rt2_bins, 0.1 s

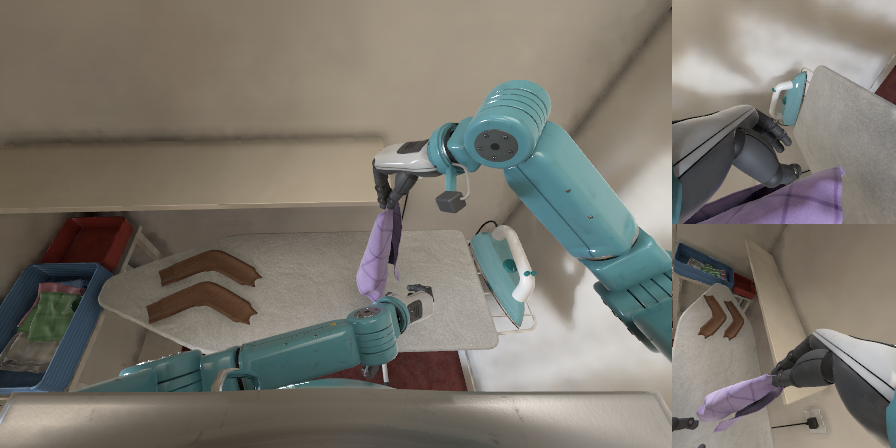R 409 -92 1309, 0 0 -100, 68 73 0, 0, tips 16 45 125, 23 52 126, 5 48 126. L 335 -142 1082, 63 9 -77, -13 99 0, 30, tips 15 -24 124, 21 -69 125, 4 -70 125. Base. Head 0 54. Camera 84 0 1698, 58 0 -81, 0 -100 0

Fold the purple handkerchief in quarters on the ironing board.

0 128 128 128 128 128 128 253 128 128 128 128 128 128 128 128 128 131 128 128 128 128 128 174 128 128 128 128 128 128 128 128 128 128 128 128 128 128
